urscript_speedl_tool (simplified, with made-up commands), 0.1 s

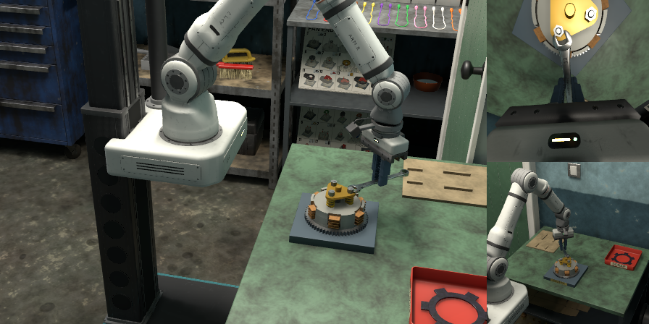R 323 784 1324, 0 100 1, -47 -1 88, 13. Base. Camera 890, 0 49 87, 100 -1 0

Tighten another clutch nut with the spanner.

speedl(in_tool([0.027, -0.013, 0.001, 0.03, 0.01, 0.07]), a=5)
rq_move(255)
set_base([0.000, 0.000, 0.00])
